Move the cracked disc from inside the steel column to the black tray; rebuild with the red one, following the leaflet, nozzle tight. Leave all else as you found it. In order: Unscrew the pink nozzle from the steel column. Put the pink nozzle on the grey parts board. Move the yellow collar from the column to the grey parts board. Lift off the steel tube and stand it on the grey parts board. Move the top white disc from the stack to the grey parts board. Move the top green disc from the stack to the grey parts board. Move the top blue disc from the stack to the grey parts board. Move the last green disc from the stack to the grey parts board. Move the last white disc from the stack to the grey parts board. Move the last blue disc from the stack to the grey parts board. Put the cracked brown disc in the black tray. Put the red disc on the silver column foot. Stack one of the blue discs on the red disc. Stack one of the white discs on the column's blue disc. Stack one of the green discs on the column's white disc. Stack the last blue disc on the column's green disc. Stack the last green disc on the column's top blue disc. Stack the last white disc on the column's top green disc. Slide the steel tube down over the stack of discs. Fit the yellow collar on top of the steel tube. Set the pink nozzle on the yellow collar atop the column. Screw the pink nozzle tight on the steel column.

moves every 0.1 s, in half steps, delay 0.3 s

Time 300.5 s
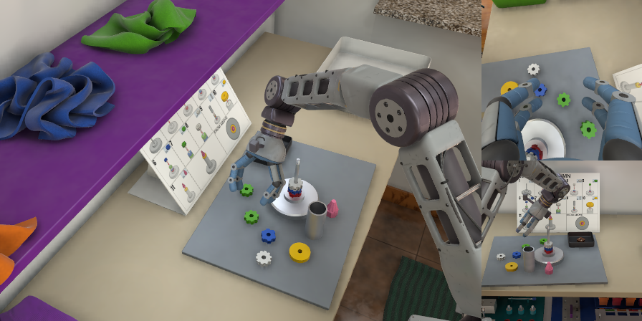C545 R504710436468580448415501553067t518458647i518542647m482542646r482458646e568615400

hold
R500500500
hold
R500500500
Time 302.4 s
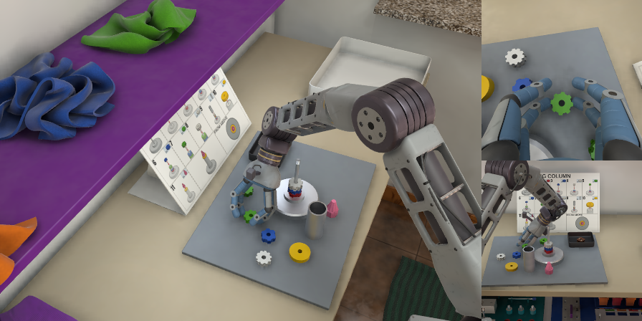C545 R502729435467580449416500554026t518479646i518521646m482524646r482475646e564622405

R505420503i500515506m500498501
R511412507500498500500t500497501m500496500r500503499
R518412509r500504499
R528414516500496500500m500495499
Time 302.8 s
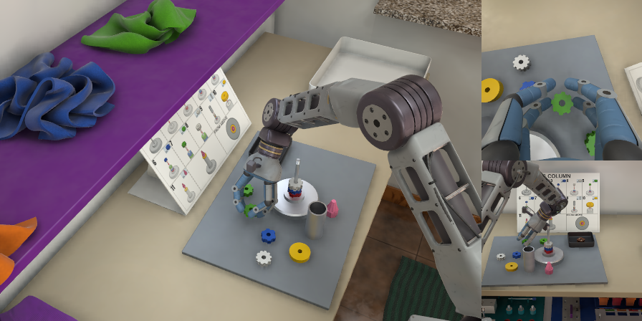C545 R502721435467580449416500554020t518481646i518516645m482525647r482475647e566618402

R541418521498494501500
R557430531497492500500m500494499r500505499
R573442538499490498500m500494498r500505498
R582454544500490500500m500494498r500506498
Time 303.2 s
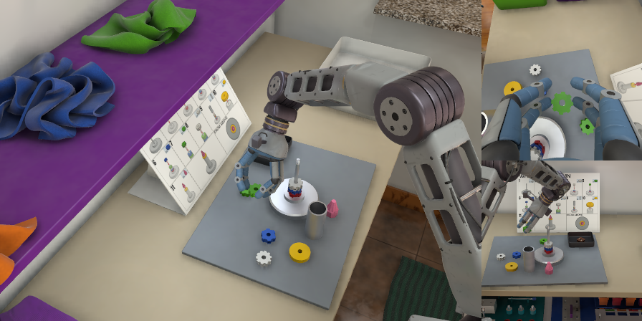C545 R506702437468580449415500552028t518478647i518522647m482525648r482475647e571611397

R584466542500488500500m500494498
R568486535499490498500m500493498r500507498
R546500524500494500500
R523506512
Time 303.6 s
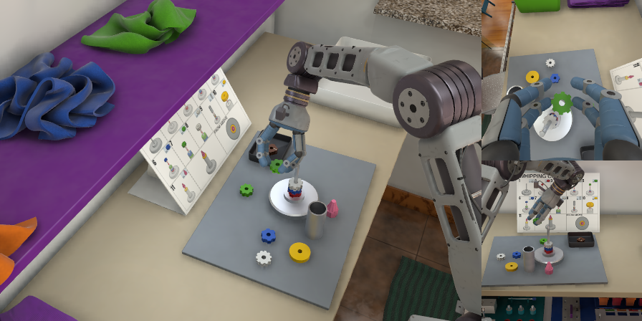C545 R521689445471580447412500547028t518478647i518522647m482524647r482475647e579609399

R508502504500498500500r500508498
Rm500492498
hold
Rr500509498
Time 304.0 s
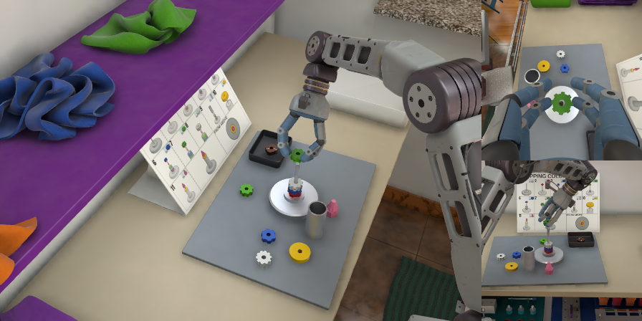C545 R532687450474580446410499543028t518478647i518522647m482524647r482476647e583610402

Rm500491497
hold
Rr500510497
Rm500491497
Rt500498500i500502500m500492497r500509497
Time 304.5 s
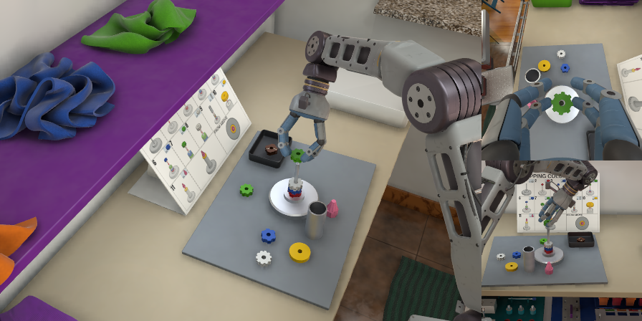C545 R532688450474580445409500542028t518478647i518522647m482524647r482476647e582610402

R502502499
R502504499
R503508500m500492498
R501510502
R500512500r500508498
R500512500
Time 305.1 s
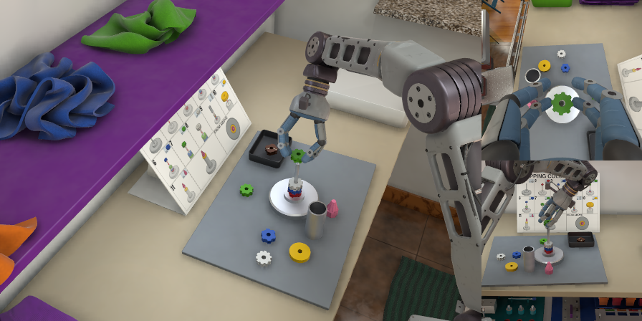C545 R532688450474580445409500542032t518476647i518524647m482524646r482476647e582610402

R500508500
hold
hold
R500522500
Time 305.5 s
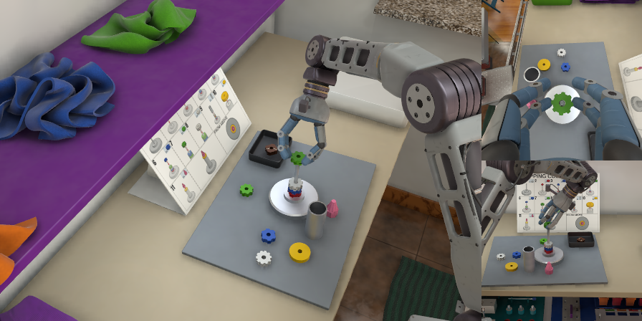C545 R532690450474580445409500542032t518476647i518524647m482524646r482476646e582610402

R500548500
R500572500
R502578499m500491499r500507498
R502568499
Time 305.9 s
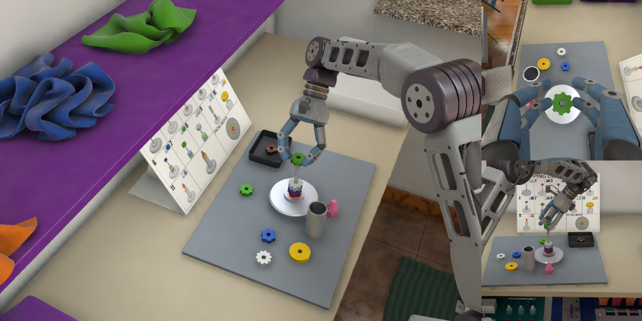C545 R532692450474580445409500542032t518476647i518524647m482524646r482476646e582611403

R500546500
R500522500m500491498
hold
hold
